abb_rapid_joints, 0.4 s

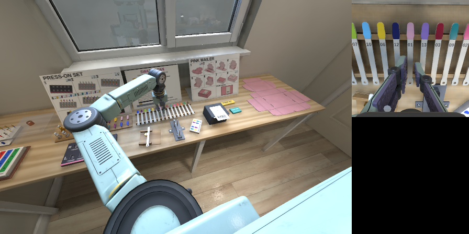R joints -31 91 90 89 89 90 127, 774 -132 44, 0 0 -100, -9 -100 0, 14. Torso joints 581. Base. Camera 230 -28 589, 63 -24 -74, -35 -94 0
MoveAbsJ [-31.0,91.3,89.7,89.0,88.8,90.1,127.0], vmax, fine, tool0;
g_MoveTo 14.5;
Set_torso [581.0];
Set_base [0.0,0.0,0.0];

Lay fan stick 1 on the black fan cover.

MoveAbsJ [-31.1,90.4,90.7,89.3,89.7,89.2,126.9], vmax, fine, tool0;
